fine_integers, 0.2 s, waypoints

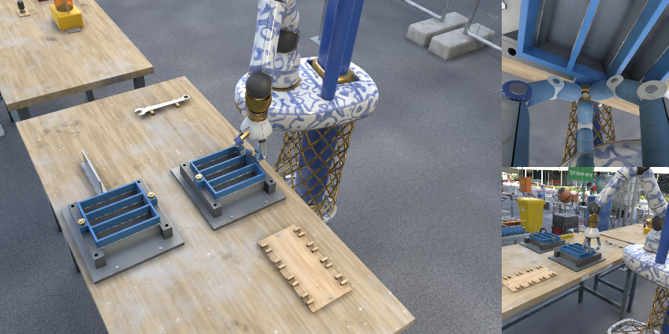R 283 329 84, -1 0 -100, 7 -100 0, 11, tips 0 -14 132, 12 7 133, -12 7 132. Base. Camera 737 1309 1031, -30 -67 -68, -93 37 5
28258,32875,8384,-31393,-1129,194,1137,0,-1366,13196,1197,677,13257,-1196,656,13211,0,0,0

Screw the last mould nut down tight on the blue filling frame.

28316,32829,8081,-31457,-1230,229,1816,0,-1675,13176,1525,901,13220,-1531,879,13172,20,40,5
